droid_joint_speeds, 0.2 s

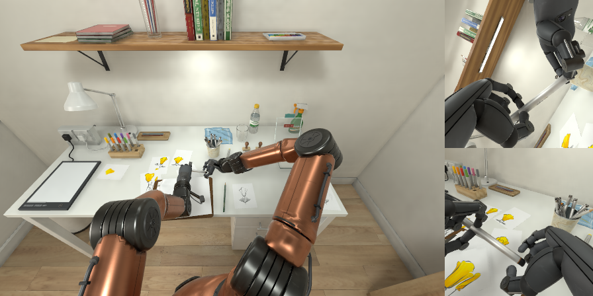R joints 82 51 51 112 20 -6 -35, 474 -370 118, 30 61 -73, 83 -55 -12, 15, tips 14 20 91, 14 59 92, 5 36 62, -9 34 55. L joints -44 84 -7 82 2 -61 -20, 523 -318 151, 67 -42 -62, -36 54 -76, 1, tips 16 -28 90, 18 -46 92, 5 -38 53, -8 -36 47. Torso joints 134. Camera 39 -60 769, 52 -52 -68, -71 -71 0

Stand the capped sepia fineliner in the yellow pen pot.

[0.02, 0.02, 0.02, 0.01, 0.00, -0.02, 0.01, 0.81, 0.000, 0.000, 0.000, 0.000, 0.000, 0.000, 0.000, 0.000, 0.000, 0.000, 0.000, 0.000, 0.00, 0.00, 0.00, 0.00, 0.00, 0.00, 0.00, 1.00, 0.000, 0.000, 0.000, 0.000, 0.000, 0.000, 0.000, 0.000, 0.000, 0.000, 0.000, 0.000, 0.000]
